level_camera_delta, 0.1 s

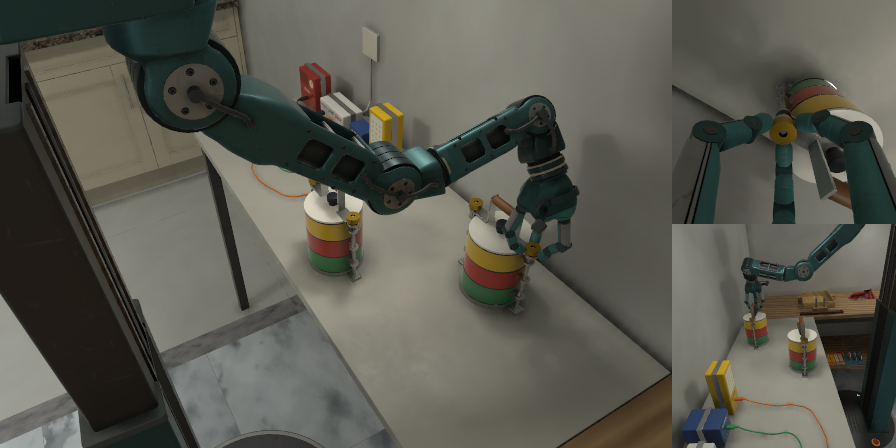R 334 680 699, 0 100 0, -57 0 82, 26, tips 0 -22 152, 19 11 151, -18 10 152. Base. Camera 860, -2 66 75, 100 4 0

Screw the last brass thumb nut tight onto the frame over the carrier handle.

R501500499500450500493t500504498i495497498m505497498 B500500500
